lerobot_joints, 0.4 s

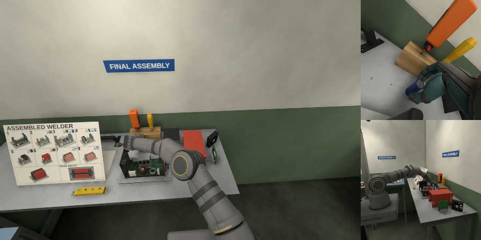R joints -20 72 42 52 -90 54 94, 612 348 45, 13 10 -99, 97 -23 10, 42, tips 13 12 105, 18 67 105, 3 66 105. Torso joints 581. Base. Camera 25 154 713, 77 -5 -64, -7 -100 0
{"j1.pos": -20.4, "j2.pos": 71.8, "j3.pos": 41.7, "j4.pos": 52.2, "j5.pos": -90.3, "j6.pos": 53.8, "j7.pos": 94.4, "grip.pos": 52, "thumb_x.pos": 12.6, "thumb_y.pos": 12.0, "thumb_z.pos": 104.7, "index_x.pos": 18.0, "index_y.pos": 66.7, "index_z.pos": 105.4, "middle_x.pos": 3.4, "middle_y.pos": 66.4, "middle_z.pos": 105.3, "t1.pos": 580.5, "forward.pos": 0.0, "left.pos": 0.0, "turn_left.pos": 0.0}

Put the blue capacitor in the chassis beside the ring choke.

{"j1.pos": -20.4, "j2.pos": 71.9, "j3.pos": 41.5, "j4.pos": 52.2, "j5.pos": -90.4, "j6.pos": 53.6, "j7.pos": 94.6, "grip.pos": 41, "thumb_x.pos": 12.6, "thumb_y.pos": 17.0, "thumb_z.pos": 104.7, "index_x.pos": 18.0, "index_y.pos": 61.7, "index_z.pos": 105.4, "middle_x.pos": 3.4, "middle_y.pos": 61.4, "middle_z.pos": 105.3, "t1.pos": 580.5, "forward.pos": 0.0, "left.pos": 0.1, "turn_left.pos": 0.0}
